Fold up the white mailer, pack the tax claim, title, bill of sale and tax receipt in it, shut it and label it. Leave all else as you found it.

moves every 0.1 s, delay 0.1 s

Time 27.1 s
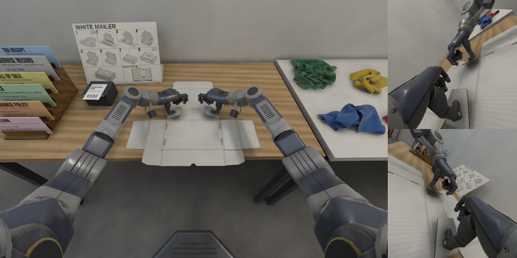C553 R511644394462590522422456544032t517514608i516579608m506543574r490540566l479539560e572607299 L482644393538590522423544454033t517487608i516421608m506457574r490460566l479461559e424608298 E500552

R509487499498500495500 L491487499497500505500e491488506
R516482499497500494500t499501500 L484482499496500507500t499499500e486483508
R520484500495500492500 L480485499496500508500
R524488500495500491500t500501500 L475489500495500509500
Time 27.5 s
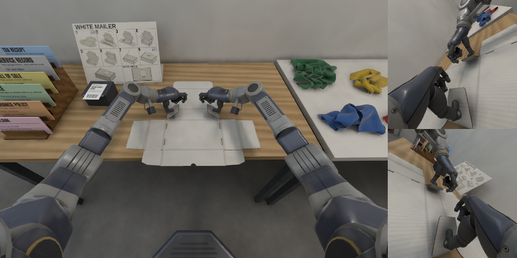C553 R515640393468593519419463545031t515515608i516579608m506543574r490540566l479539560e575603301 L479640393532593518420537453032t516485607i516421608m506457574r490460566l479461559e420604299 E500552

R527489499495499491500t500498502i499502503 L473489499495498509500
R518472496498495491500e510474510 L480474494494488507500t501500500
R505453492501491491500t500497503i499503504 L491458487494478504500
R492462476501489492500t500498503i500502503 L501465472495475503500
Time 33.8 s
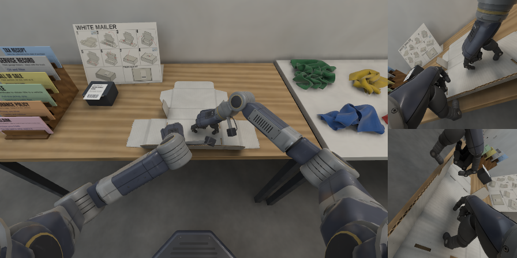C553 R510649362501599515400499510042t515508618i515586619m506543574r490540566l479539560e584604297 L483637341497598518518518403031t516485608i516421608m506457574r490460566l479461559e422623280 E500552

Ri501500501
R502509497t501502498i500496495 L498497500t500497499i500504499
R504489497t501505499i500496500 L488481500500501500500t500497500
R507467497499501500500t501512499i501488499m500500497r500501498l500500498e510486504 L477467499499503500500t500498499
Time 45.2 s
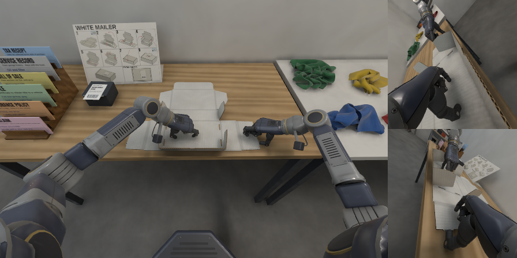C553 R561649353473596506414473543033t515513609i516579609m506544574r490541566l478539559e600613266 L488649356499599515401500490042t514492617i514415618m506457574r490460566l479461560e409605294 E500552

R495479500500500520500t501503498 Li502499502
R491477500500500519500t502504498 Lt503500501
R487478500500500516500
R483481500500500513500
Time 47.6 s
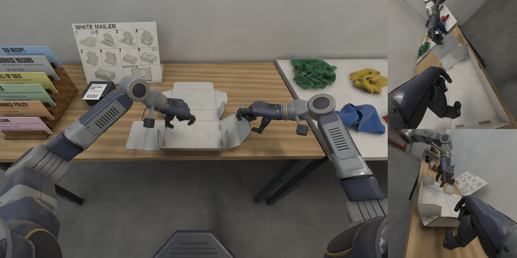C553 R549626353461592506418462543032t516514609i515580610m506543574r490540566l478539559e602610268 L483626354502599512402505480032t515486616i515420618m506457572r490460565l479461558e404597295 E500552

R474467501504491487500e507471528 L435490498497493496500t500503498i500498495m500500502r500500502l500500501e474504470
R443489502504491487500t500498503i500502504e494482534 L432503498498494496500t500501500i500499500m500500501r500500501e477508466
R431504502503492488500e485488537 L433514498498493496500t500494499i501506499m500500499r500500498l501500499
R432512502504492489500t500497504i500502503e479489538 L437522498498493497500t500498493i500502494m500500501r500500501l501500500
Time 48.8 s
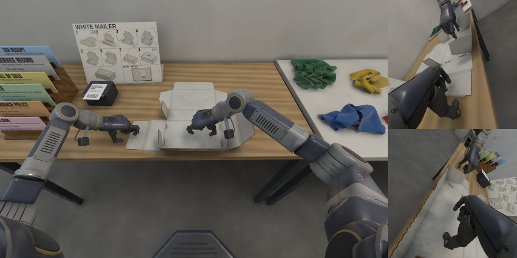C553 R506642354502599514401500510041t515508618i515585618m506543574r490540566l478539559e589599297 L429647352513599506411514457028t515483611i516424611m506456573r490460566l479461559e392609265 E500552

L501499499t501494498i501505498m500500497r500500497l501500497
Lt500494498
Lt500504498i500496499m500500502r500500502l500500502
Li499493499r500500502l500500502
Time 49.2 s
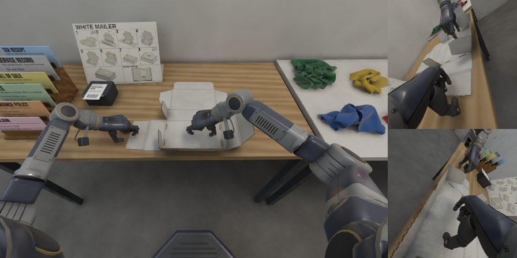C553 R506643354502599514401500510041t515508618i515585618m506543574r490540566l478539559e588599297 L429647352512599506411514457021t516478609i517428609m506456571r490460563l479461557e392609265 E500552

R501500500 L501499499m500500503r500500502
R502500500 L502499499r500500501l500500501
hold
hold
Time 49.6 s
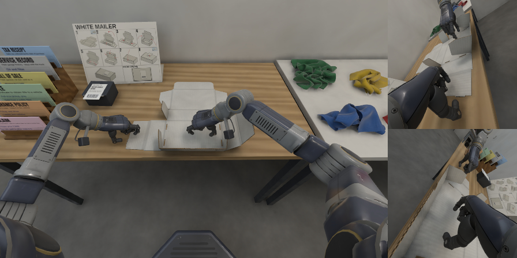C553 R506643355501599514401500511041t515508618i515585618m506543574r490540566l478539559e589599296 L429647352512599506411514457031t516485608i516421608m506456574r490460566l478461559e392609265 E500552

hold
R501506499 L502503499
R501512499 L503508499
R501514499 L504510500
R501514499 L504509500
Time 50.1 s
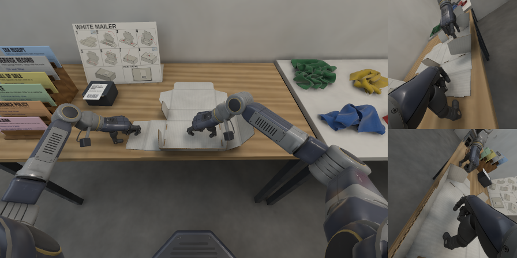C553 R506645355501599514401500510041t515508618i515585618m506543574r490540566l478539559e588601296 L430649353512599506411514457031t516485608i516421608m506456574r490460566l478461560e393610265 E500552

R502514499 L505505499
R502513499 L507501499
R502512499i500501501 L508500499
Rt500500501 L507500501500500498500
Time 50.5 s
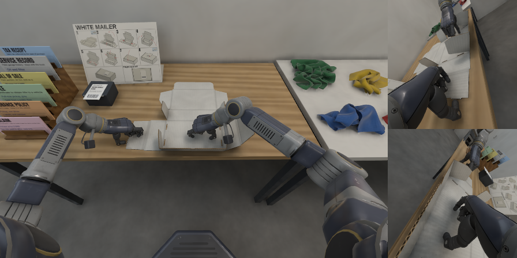C553 R506649355501599515401500511041t515508617i515586618m506543574r490540566l478539559e587603296 L432651353512599506411514457031t515485608i516421608m506456574r490460566l478461560e394611267 E500552

R501512500 L505496501500500492500
L503492501500500485500
L502487501500500480500t502497499
L504482501500500479500
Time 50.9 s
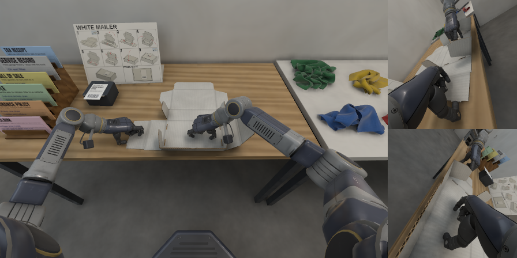C553 R506649356501599514401500511042t515507617i515585618m506543574r490540566l478539559e588603296 L433650354523597506413524457033t515487609i516421608m506456574r490460566l478461560e396613267 E500552

L506479500500500480500t502496498
Rt500501501i500502502 L510478500500501481500
L515478500499501484500t502496498e503502502
Ri500503502 L519481500499500487500t502496499
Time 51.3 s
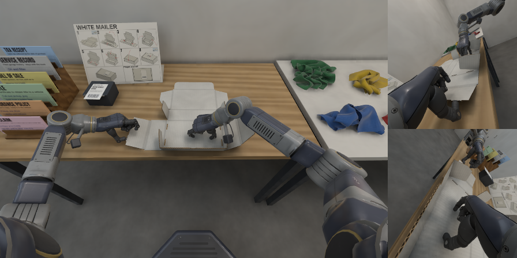C553 R507649356501599515401500511042t515507617i515584618m506543574r490540566l478539559e588603296 L434641354550586507423548457032t515486608i516421608m506456574r490460566l478461560e398614268 E500552

Rt500502501 L524489501500500490500
L527496503500500493500t501499500
L526503502
Ri500503501 L523506502500500501500t498503501
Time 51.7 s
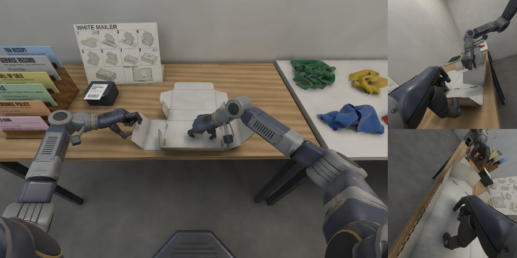C553 R506649356501599515401499511041t515508618i515585619m506543574r490540566l478539559e588603296 L442633354562578506431558457027t518481606i516421608m506456574r490460566l478461560e400616269 E500552

Ri500503501 L522491501500500504500t499502501
Ri500503501 L526479500500500505500e496496501
L531476500500500505500
L534478500500499505500
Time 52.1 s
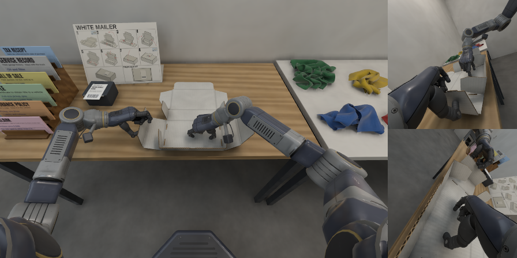C553 R506649356501599515401499511041t515508618i515585619m506543574r490540566l478539559e588603296 L452630354558581505428555457032t516486608i516421608m506456575r490460566l478461560e400616268 E500552

Ri500504501 L537482500500499503500
L540486500500500502500
L542491500500500503500e503496513
L537495500501500504500e502494512
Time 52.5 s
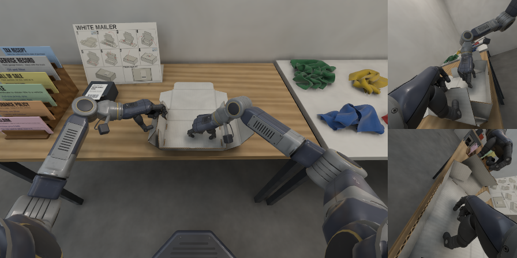C553 R506649356501599514401499511041t515509618i515586619m506543574r490540566l478539559e587603296 L467622354553584505425550457031t516485607i516421608m506456574r490460566l478461560e401615272 E500552

L505496501501500503500e497495504
L470497501500500502500e490495495
Rt500499500i500503500 L451502501500499503500e487495489
L447510501500500504500e488495488
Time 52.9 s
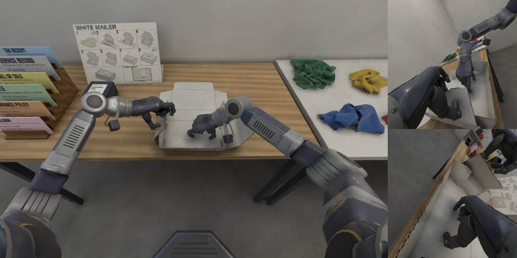C553 R506649356501599514401499511041t515509618i515586619m506543574r490540566l478539559e587603296 L470620354549587506422546457031t516485607i516421608m506456574r490460566l478461560e399612274 E500552

L448517501500500506500e489494490
Rt499499501 L452516501501500509500
L465489503505502511500t500497500i501503499m500500499r500500499l501500499
L481462510510504513500t500494500i501507499m500500497r500500497l501500498
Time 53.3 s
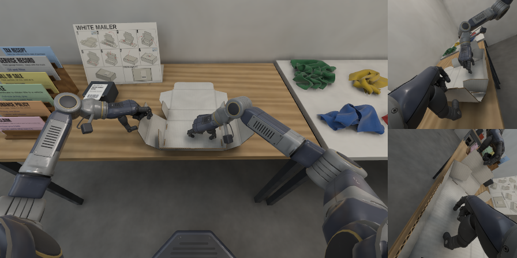C553 R506649356501599514401500511041t515508617i515586618m506543574r490540566l478539559e587603296 L447626354541591507419539457031t516485607i516421608m506456574r490460566l478461560e394610270 E500552

Ri499503502 L505467528513505514500t500489498i501511497l501500497e492470529
R501512499500500500500 L525486546514505513500t500500499i500502500m500500501r500500501l500500501e505473541
L534500556513505513500t500501499i500500501
L536507558513504513500t500498499i500503500m500500501r500499500l500499500
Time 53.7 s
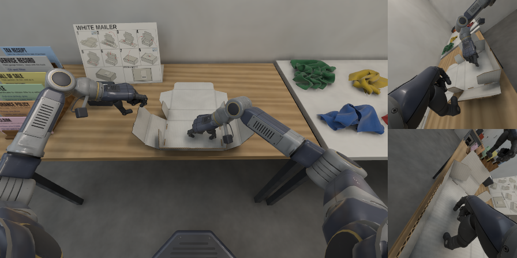C553 R506649356501599515401499511041t515508617i515585618m506543574r490540566l478539559e587603296 L446615366523595521409529469019t516477606i517430606m506457572r490460564l479461558e392599281 E500552

Ri500504501 L535519554514504512500t501497500i500503501m500500501r500500501l500500501
L531531546513504512500t501496500i500503500e530496529
L523534535511503510500i500502500r500500501l500500501e525499521
Rt500499501i500504501 L515528524508502507500t501495499i501505498m500500497r500500498l500500498
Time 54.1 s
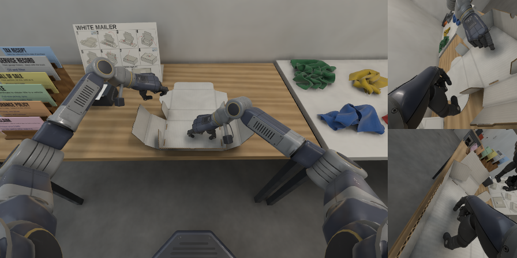C553 R506649355501599515401499511041t515508617i515585619m506543574r490540566l478539559e587603295 L460622390507592538403516480017t517476606i517431608m506457574r490460566l479461560e404593298 E500552

L507517512505501504500t500501500i500501500m500500501r499500500l501500500
Ri500504501 L502508504t500498499i500503499m500500499r500500499l500500499
Lt500501501i500498501m500500502r500500501l500500501
L500501500
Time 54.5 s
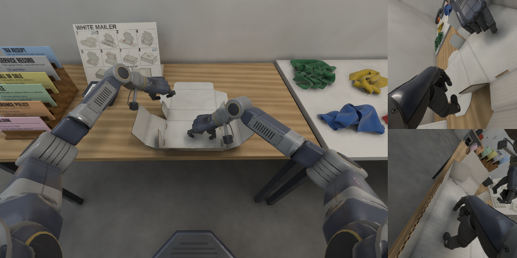C553 R506649355501599515401499511041t515508617i515585619m506543574r490540566l478539559e587603295 L464629396502589545402510483013t517474606i517434607m506457573r490460565l479461559e409594301 E500552

Ri500505501
hold
L499501501
Rt500498501 L499502501
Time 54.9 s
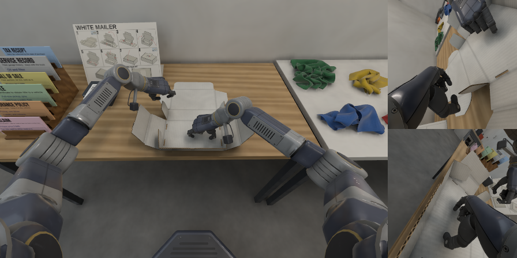C553 R506649355501599515401499511041t515508617i515586619m506543574r490540566l478539559e587603295 L464629396502589545402510483014t517474607i518432607m506457574r490460566l478461559e409594301 E500552

hold
hold
hold
L500508501t500498500i500501500
L499517501t500495499i500504499m500500498r500500499l500500499
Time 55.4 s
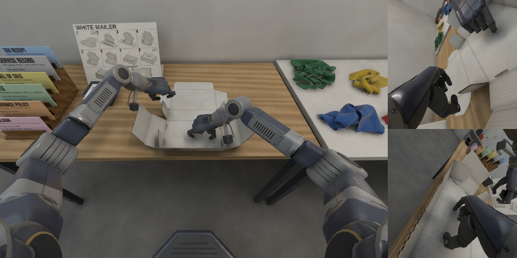C553 R506649355501599515401499511041t515508618i515585619m506543574r490540566l478539559e587603295 L464630397502589545402511483014t517474607i518432607m506457574r490460566l478461560e409594301 E500552

L498520501t500495500i500505501m500499500r500500501l501500500
L499519500i500504501m500500501
L500512500i500504500m500500501r500500501
L500504500t500499500i501505500
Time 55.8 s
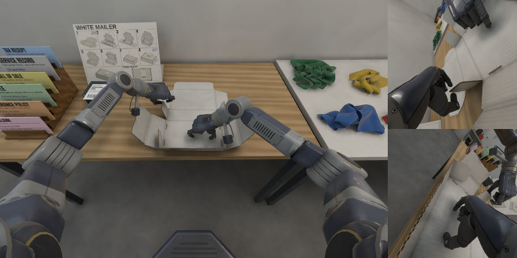C553 R506649355501599515401499511041t515508618i515585619m506543574r490540566l478539559e587603295 L463637397502589545402510483007t517469606i518437608m506456574r490460566l479461559e411597300 E500552

Lt500498500i500505500
Lt500497500i500505500
Rt500497501 Lt500497500i500505500
Rt501497501 Lt500497500i501505500
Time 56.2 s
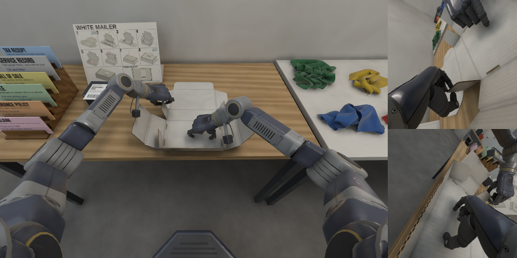C553 R506649355501599515401499511041t515508618i515585619m506543574r490540566l478539559e587603295 L463638397502589545402510483002t517467607i518442608m506457574r490460567l479461559e411598300 E500552

Lt500497500i501505500
Ri500506501 L502499500t500497499
L509497497t500501499i500501499
L516494493t501495496i501507495m500500498r500499498l500500499
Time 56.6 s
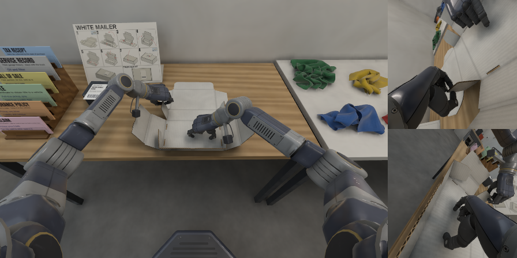C553 R506649355501599515401499511041t515508618i515585619m506543574r490540566l478539559e587603295 L463638397502589545402511483000t517464607i519447609m506457574r490460567l479461559e411598300 E500552

L515493488499500501500t502488493i502512492m500500497r500500497l500500497
L510493484t502485491i503514490m500500497r500500497e491498496
L507493481498500500500m500500497r500500497l501500497
Ri500507500 L505495478t504483490i503515490m500500497r500500497
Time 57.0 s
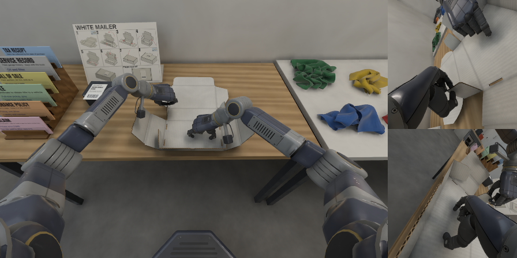C553 R506649355501599515401499511041t515508617i515585619m506543574r490540566l478539559e587603295 L469635392501590545402509483000t516464606i520449607m506457572r490460564l479461557e409598299 E500552

Rt500498501 L504497474497500498500m500500497r500500497l501499498
L502500472496500497500m500500497r500500497l500500498
L501505471496500496500t506482489m500500497r500500497l500500498
Ri499505501 L501510471496499496500
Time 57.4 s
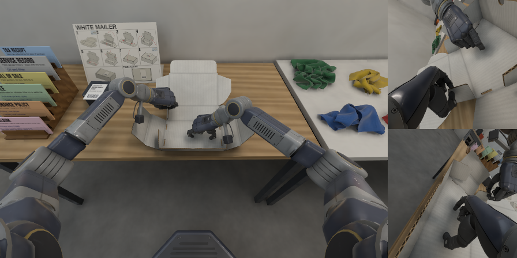C553 R506649355501599515401500511042t515508617i515587618m506543574r490540566l478539559e587603295 L470633382503591542402511482000t514463606i519450608m507456568r490460560l479460554e405600294 E500552

Ri499504501 L502515473496498496500m500500497r500499498l500499498e493514480
L502519476495498497500
Ri500503501 L502520481495499497500t506484492i504516487m500499498
L501521486496499498500t505485493r499499499l500499499
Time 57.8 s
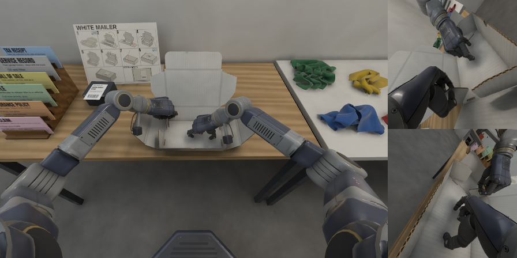C553 R506649356501599515401500511042t515508617i514587618m506543574r490540566l478539559e587603296 L471637372507592538404516479000t515462604i519449609m507456564r491459558l479460552e401606286 E500552

L501520490497499499500
R502509500499500499500i501502501 L500517494
R502490500497500497500e502489508 L500512497m500499499r500499499
R503466499496501495500i501500501e503475516 L500509498499501500500
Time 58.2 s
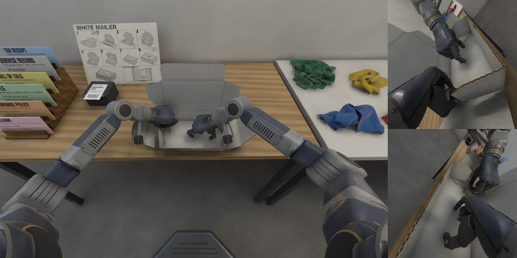C553 R506649356502599515401500511043t515508618i514589618m506543574r490540566l478539559e587603296 L471643367509593535404518476000t517463606i519449608m507455563r490459557l478459551e402610281 E500552

R506443498496502494500t500501500i500497500e504464520
R513438495495502492500t500502499e505461518
R531454490494502491500i500497499e514468506
R550474485494502491500
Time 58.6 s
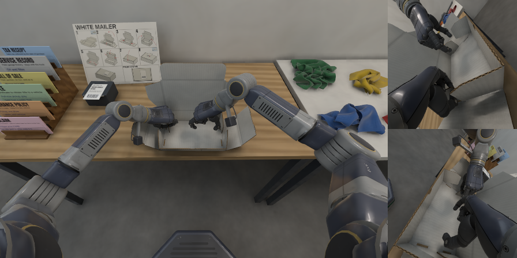C553 R512626353513599507402512513042t515508618i515587619m506543574r490540566l478539559e591586302 L471643366509593535404518477000t517463605i519449608m507454562r490458556l478459551e402610280 E500552

R559489481494501492500
R558496481494501493500
R546499485496501494500e521496481
R530500490497501496500e515494487
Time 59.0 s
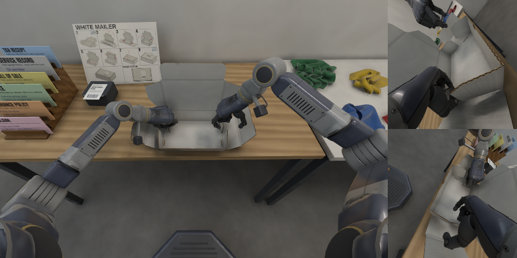C553 R533621346523597499404523514041t515508617i515585618m506543574r490540566l478539559e601584295 L471643366509593535404518477000t517463605i519449608m507454562r490458556l478459551e401610280 E500552

R515501495
R505501498499500499500
hold
hold
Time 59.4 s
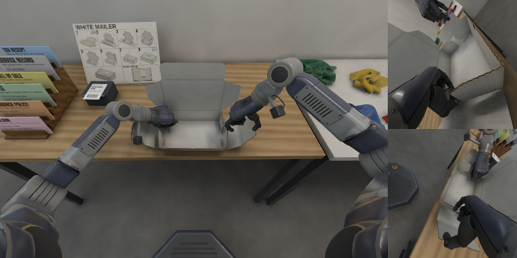C553 R542621344527596496405527514041t515508617i515585618m506543574r490540566l478539559e605582291 L471643366509593535404518477000t517463605i519449608m507454562r490458556l478459551e401610280 E500552

hold
hold
R499500501
R499501501
hold
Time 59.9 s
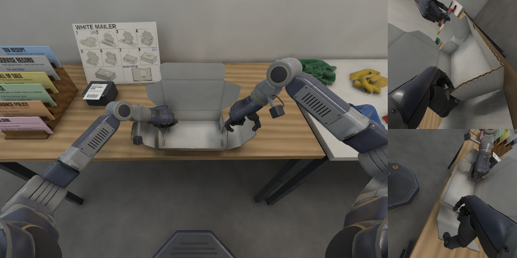C553 R542621344527596496405527514041t515508617i515585618m506543574r490540566l478539559e605582292 L471643366509593535404518477000t517463605i519449608m507454562r490458556l478459551e401610280 E500552

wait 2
Rt504502501i500504501m500500501
Rt529516502i501517501m499499515r500499504l500500502
Rt550538492i505538493m497529545r498509534l500500514
Rt551558476i507543485m497582543r493551553l492523541
